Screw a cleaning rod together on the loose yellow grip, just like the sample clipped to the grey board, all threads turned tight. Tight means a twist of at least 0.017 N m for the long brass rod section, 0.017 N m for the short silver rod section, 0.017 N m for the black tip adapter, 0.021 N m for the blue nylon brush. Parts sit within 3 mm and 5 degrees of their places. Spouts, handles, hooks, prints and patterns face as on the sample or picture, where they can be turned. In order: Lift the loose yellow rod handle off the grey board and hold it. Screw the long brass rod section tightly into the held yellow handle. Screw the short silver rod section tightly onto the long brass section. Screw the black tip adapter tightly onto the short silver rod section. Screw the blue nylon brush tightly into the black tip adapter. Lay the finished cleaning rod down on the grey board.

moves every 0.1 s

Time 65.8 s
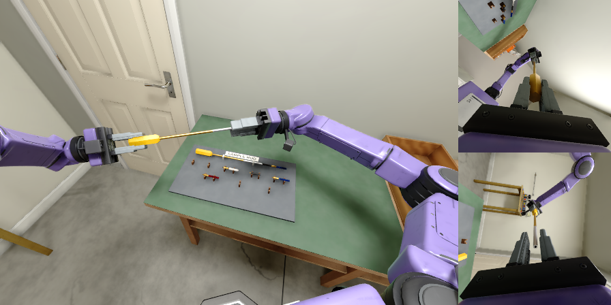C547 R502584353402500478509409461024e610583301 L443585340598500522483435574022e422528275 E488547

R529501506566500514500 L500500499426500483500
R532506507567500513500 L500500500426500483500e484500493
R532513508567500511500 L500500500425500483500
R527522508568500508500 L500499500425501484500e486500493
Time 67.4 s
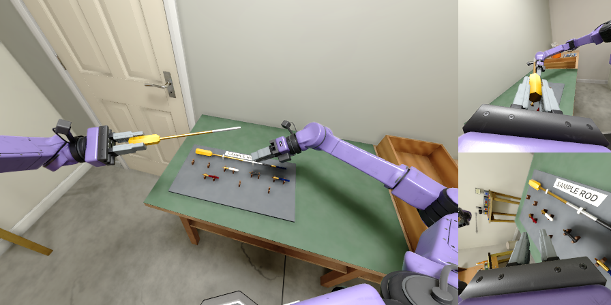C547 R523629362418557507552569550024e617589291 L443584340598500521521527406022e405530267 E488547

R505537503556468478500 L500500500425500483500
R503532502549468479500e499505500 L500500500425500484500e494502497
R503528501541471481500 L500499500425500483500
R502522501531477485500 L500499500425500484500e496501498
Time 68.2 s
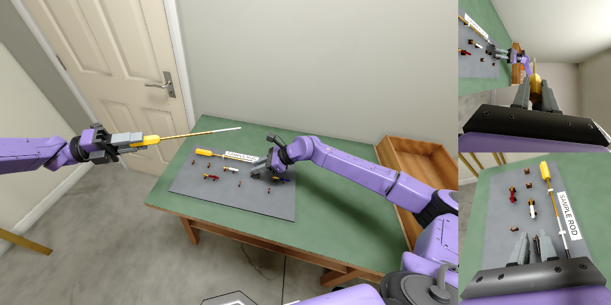C547 R525643363432571518525500597024e617591291 L443584340598500522501400492022e401531265 E488547

L500499499
L500499499491500498500
hold
hold
hold
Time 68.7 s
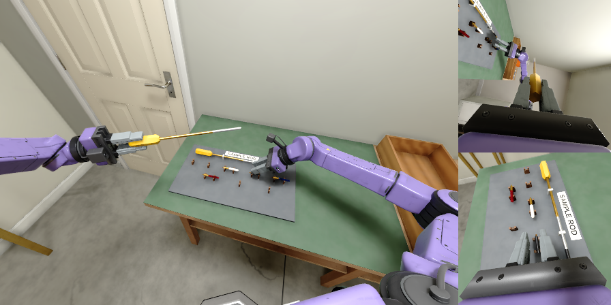C547 R525644363432571518525500597024e617591291 L443584340598500522499400507022e400531264 E488547

R501506500
R501511500
R501517500 L500500500
R500518500
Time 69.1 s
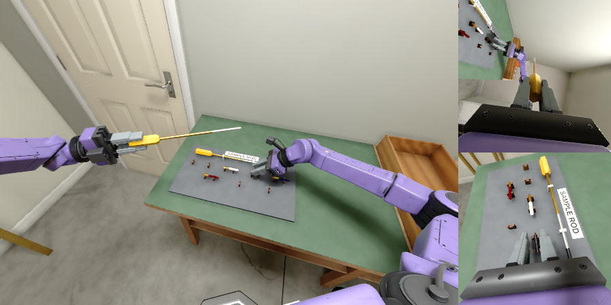C547 R525648363432571518525500597024e616592291 L443584340598500522499400507022e400531264 E488547

R500515500
R500511500
hold
hold
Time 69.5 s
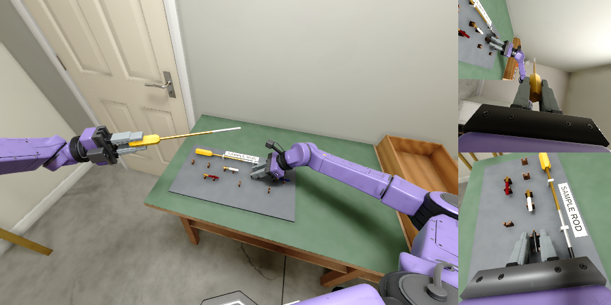C547 R525651364432571518525500597024e616594291 L443584340598500522499400507022e400531264 E488547

hold
hold
R500500500500500500476
hold
hold
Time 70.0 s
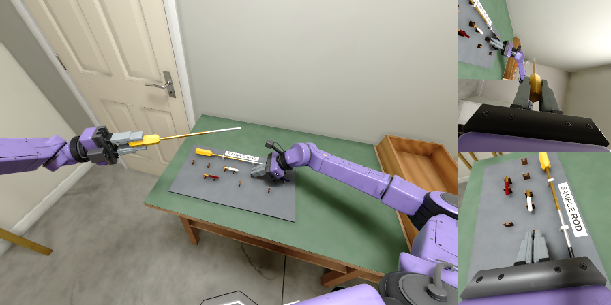C547 R525651364432571518525500597006e616594291 L443584340598500522499400507022e400531264 E488547

hold
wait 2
R500493500
R500485500
R500469500
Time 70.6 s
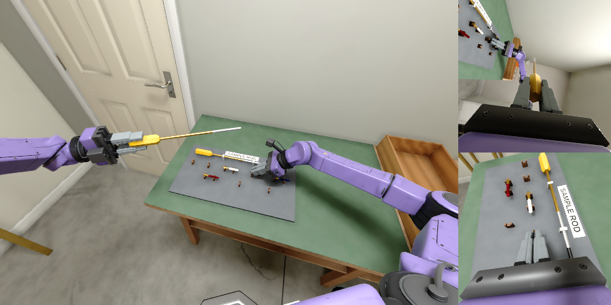C547 R525648364432571518525500597006e616593291 L443584340598500522499400507022e400531264 E488547

R499454498500499500500
R498438497502495500500
R498429495504491499500
R497424493507487499500e503483501
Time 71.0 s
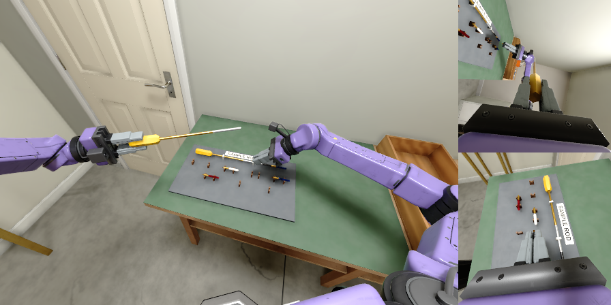C547 R524628363431571516519497598006e618587291 L443584340598500522499400507022e400531264 E488547

R497423491509484499500e501484503
R497422491510482499500e498485506
R496422491510481500500e495485509
R495425490510481500500
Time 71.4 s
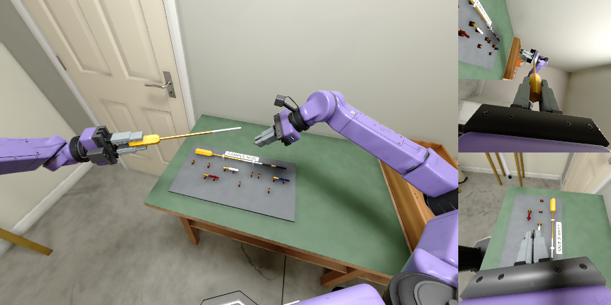C547 R523602360429570510499485599006e617582293 L443585340598500522499400507022e400531264 E488547

R492431490509482501500
R484448490508484501500
R477465491507487501500
R476483493505492501500
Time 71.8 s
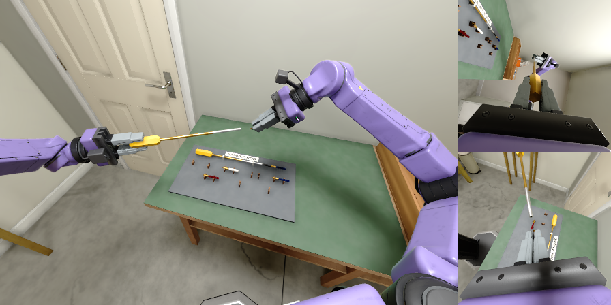C547 R518585356428569503481476595006e613578298 L443585340598500522499400507022e400532265 E488547

R480493495503496501500
hold
R495500498
hold
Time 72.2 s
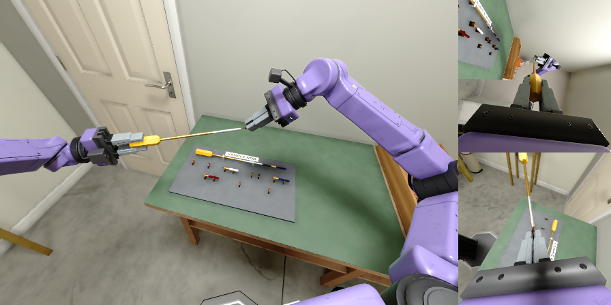C547 R514584355427568503480474594006e611578300 L443585340598500522499400507022e400532264 E488547

hold
R500500500
hold
R499500500
R497501499
R495501499
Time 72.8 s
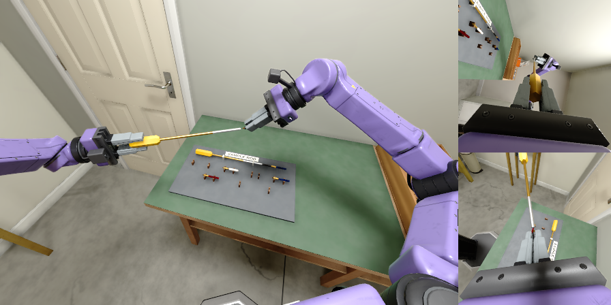C547 R514585355427568503480474594006e611578300 L443585340598500522499400507022e400532264 E488547

R493501498
R493500498
R494500498
R496499499
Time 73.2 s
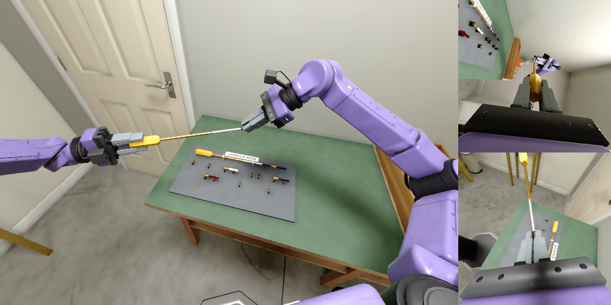C547 R511585355427568503480474594006e610578301 L443585340598500522499400507022e400532264 E488547

hold
L500499500500500499500
hold
hold
R499500500495500499500 L501499499524500505500
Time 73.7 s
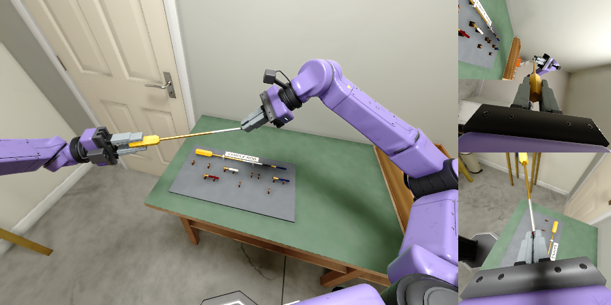C547 R511585355427568503480474594006e610578301 L443585340598500522499400506022e400532264 E488547

R499500500490500498500 L501499499548500510500e502500500
R499500500486500497500 L501500500568500514500
R499499500485500497500 L501500500573500515500e505500502
R499499500485500497500 L501500500575500516500
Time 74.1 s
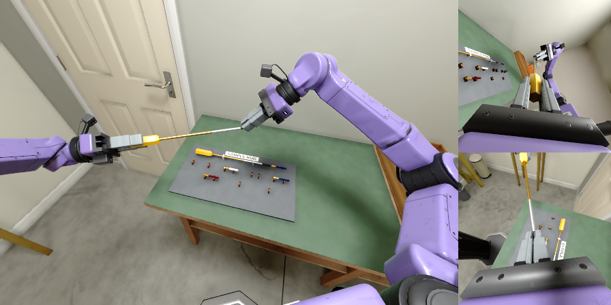C547 R511584355430571492479490597006e607576304 L443584340598500522514423437022e400531264 E488547

R499499500485499497500 L501500500575500516500e507497503
R499499499485500497500 L501500500575500517500
R499499499485500497500 L501500500575500517500e508497504
R499499499485500497500 L501500500575499517500
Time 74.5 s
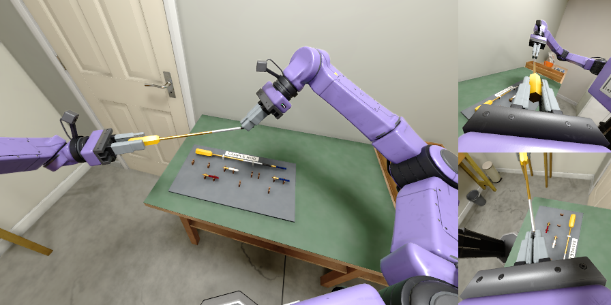C547 R511584355433571480479507598006e602575308 L443584340598499521521502402022e402531265 E488547

R499499500485500498500 L501500500575499516500e509496503
R499499500485500498500 L501500501575499516500
R499499499485500497500 L501500501575499516500e510496504
R499499499485499497500 L501500501575499516500
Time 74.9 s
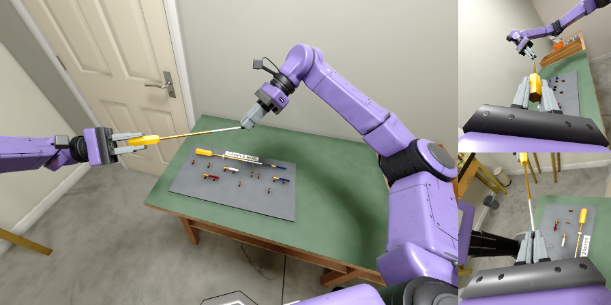C547 R511584355435569468480525595006e597574311 L443584340598499520513580441022e404530267 E488547

R499499499485499497500 L500500501575498516500e510495503
R499500499484500497500 L500500501575498516500
R499500499484500497500 L500500501575498516500e512495504
R500500499485500497500 L501499501575498516500
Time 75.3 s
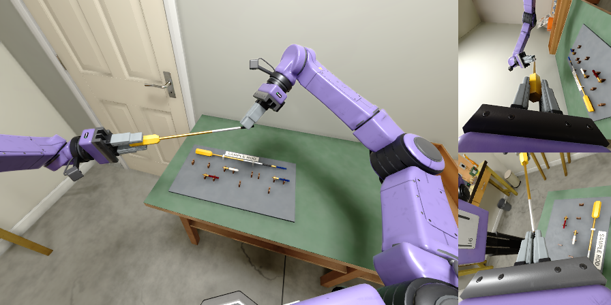C547 R511584355438565456481542589006e592572313 L443585340598500520495597524022e407530268 E488547

R500500499485499497500 L501499501575498515500e513496504
R499500499485500497500 L500499501575498515500
R499500499485500497500 L500499501575498515500e513497505
R499500499485500497500 L500499501575499515500
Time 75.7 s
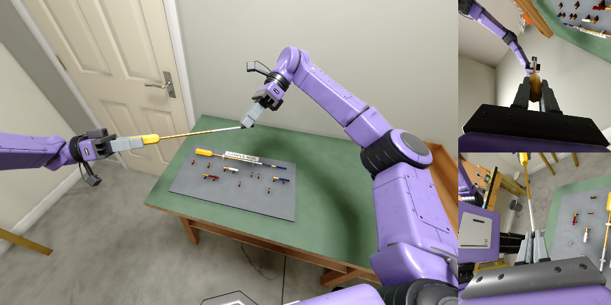C547 R511584355440558446483557580006e587571316 L443585340598501521481542589022e410529270 E488547

R500500499485500497500 L501499501575499515500e514498506
R500501499484500497500 L501499500575499515500
R500501500485500497500 L501499500576499515500e515499507
R499500500485500497500 L500499500576499515500
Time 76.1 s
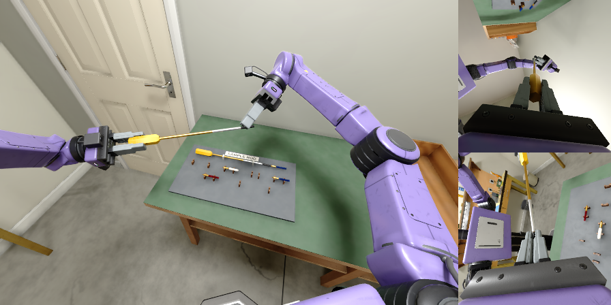C547 R511584355442550436485571569006e582571317 L443585340598501521481455587022e415528272 E488547

R499500500485500497500 L500499500574500514500e515501507
R499500500487500497500 L500499500565500513500
R499500500489500498500 L501499500555500511500
R500500500491500498500 L501499500548500509500e520503510
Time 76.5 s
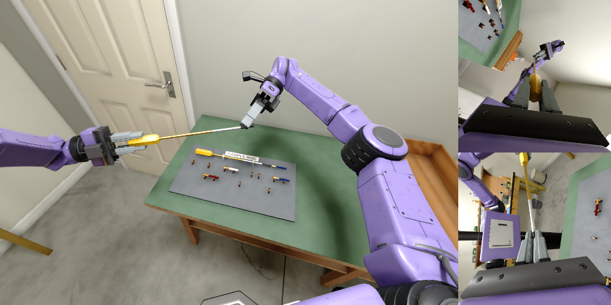C547 R511584356443542429487581557006e577571319 L443584340598500522493406533022e420528274 E488547

R500500500493500499500 L501500499536500507500e527505512
L501500500521500504500
R500500500
hold
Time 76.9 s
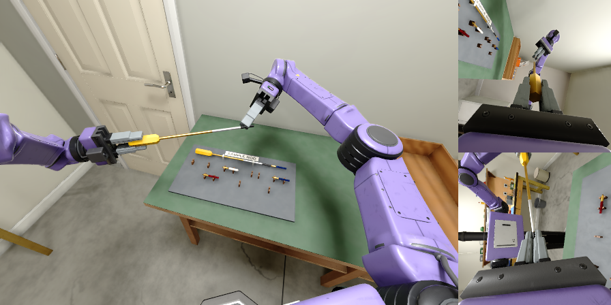C547 R511584356444539427488584553006e575571319 L443584340598500522498400508022e426529277 E488547

hold
hold
R500500500500500500520
R500500500
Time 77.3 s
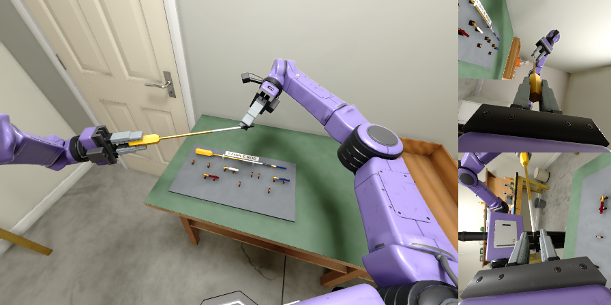C547 R511584356444539427488584553026e575571319 L443584340598500522498400508022e426529277 E488547

hold
hold
L500499499501500499500
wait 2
L500500500496500499500
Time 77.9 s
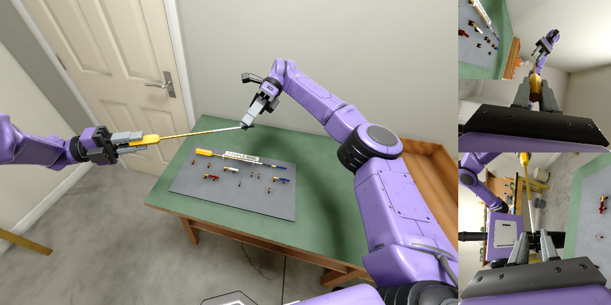C547 R511584356444539427488584553026e575571319 L444584340598500522498400508022e427529277 E488547

R501501499501502501500 L500500500476500494500
R500501499504504504500 L500499500452500489500e489497495
R500501499508508508500 L500499499435500485500
R500500499512512512500 L500499499428500484500e485497493
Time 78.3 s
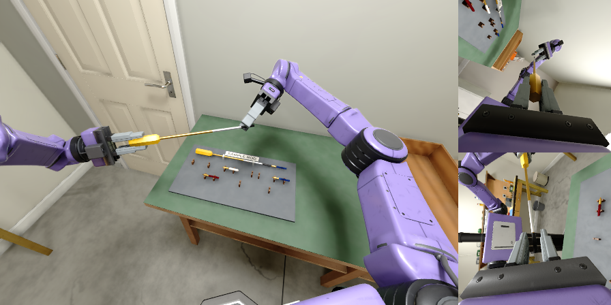C547 R511584355440539430487581557026e580573318 L444584340598500522489414549022e424529275 E488547

R501500499517516517500 L500499499426501483500
R501499499521518522500 L500499500426500483500e484498493
R500499499524518526500 L500499500425500483500
R500498499526517529500 L500499499425500484500e486499493
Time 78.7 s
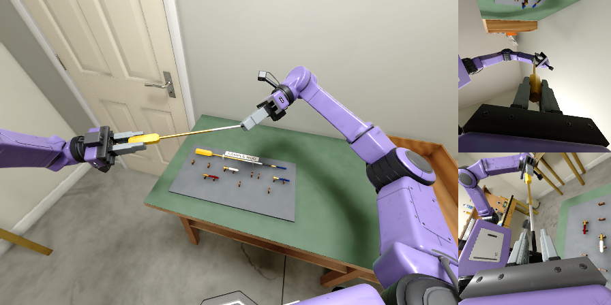C547 R511585355420536452483563576026e596583311 L443585340598500522478485596022e418528273 E488547

R500499499527514530500 L500500499425501483500
R500499499528512531500e532521469 L500500499426500483500e487501494
R500500500528508529500e524513475 L500499500426500483500
R500500500528506527500 L499499500426500483500
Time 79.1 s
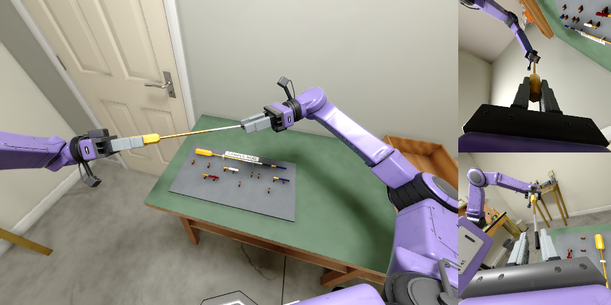C547 R511584355405516474479528594026e608590300 L444585340598500522484568572022e413528271 E488547

R500500501529503522500 L499499500426500483500e487502494
R500500500530501518500 L499500500425500483500
R500500500532500513500 L500500500425500483500e490502495
R500500500532499510500 L500500500426501483500
